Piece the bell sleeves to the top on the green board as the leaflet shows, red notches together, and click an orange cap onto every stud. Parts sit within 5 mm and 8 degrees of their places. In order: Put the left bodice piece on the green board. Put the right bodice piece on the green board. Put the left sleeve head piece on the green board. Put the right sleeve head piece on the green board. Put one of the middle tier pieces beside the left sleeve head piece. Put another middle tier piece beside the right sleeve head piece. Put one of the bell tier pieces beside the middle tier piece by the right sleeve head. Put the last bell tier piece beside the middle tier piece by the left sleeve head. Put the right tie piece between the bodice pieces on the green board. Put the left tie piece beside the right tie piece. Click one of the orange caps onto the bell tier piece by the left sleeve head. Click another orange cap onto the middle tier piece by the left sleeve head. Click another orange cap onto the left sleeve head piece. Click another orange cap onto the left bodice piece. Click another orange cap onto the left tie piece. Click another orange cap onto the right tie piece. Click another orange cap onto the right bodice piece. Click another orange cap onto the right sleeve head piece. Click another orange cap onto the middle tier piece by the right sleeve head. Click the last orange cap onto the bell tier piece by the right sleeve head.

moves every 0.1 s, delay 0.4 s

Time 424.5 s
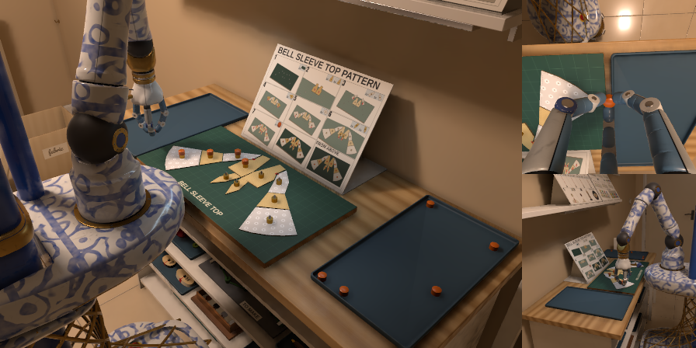C534 R425656536500600501486499599012t500486646i512507646m488506646e433534480

R557501459
R556502459
R548505465i482489488m519491488
R538510474
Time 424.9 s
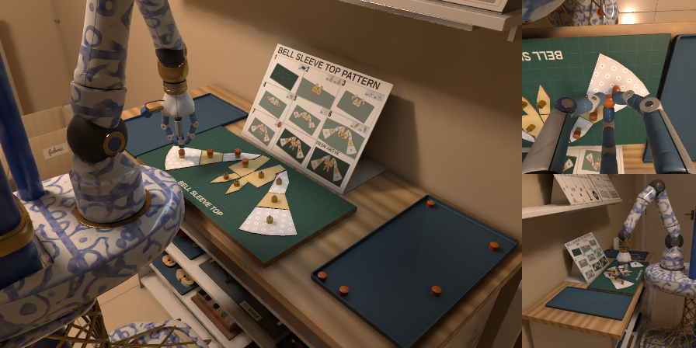C534 R451656517500600501486499599012t500486646i512507646m488506646e439530466

R524511484499500499500
R511509492
R503505498
hold
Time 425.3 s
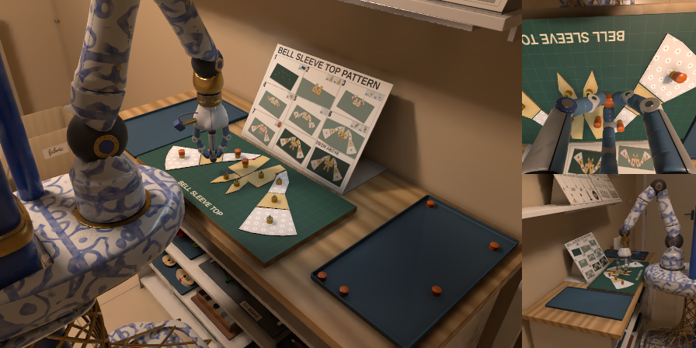C534 R473658501499600501486499599012t500486646i512507646m488507646e446530461

hold
hold
R501501499
R501502499
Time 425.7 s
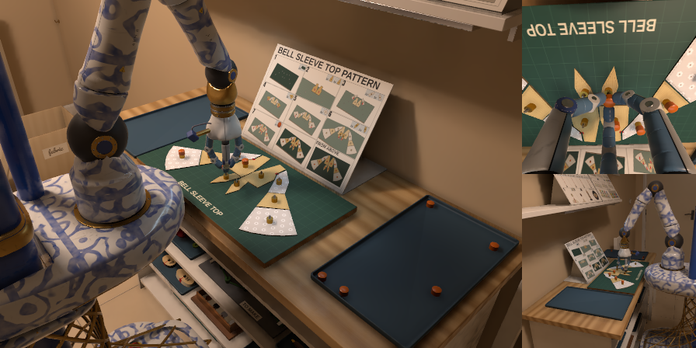C534 R477661498499600500486500599012t500486646i512507646m488507646e448531462

R501503499
R500504499
R500505500
R500505500
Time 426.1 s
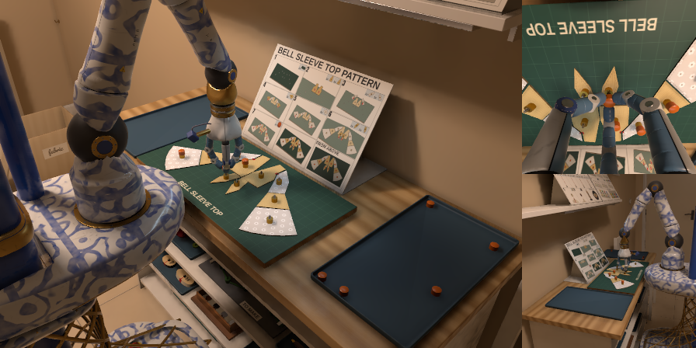C534 R477661498500600500486500599012t500486646i512507646m488507646e448531462

R500505500
R500505500
R500505500
R500506500
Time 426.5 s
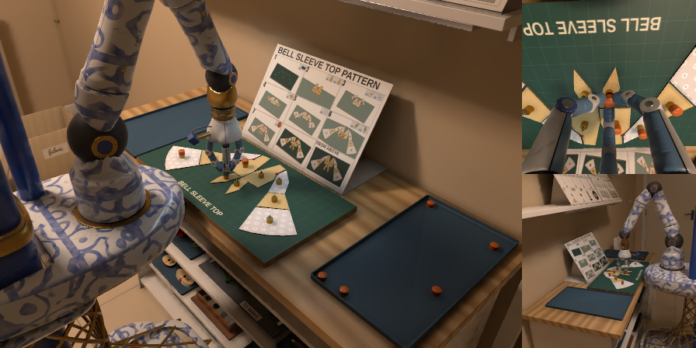C534 R477663498500600500486500599012t500486646i512507646m488507646e450532463

R500506500m519492489
R500506500
hold
hold
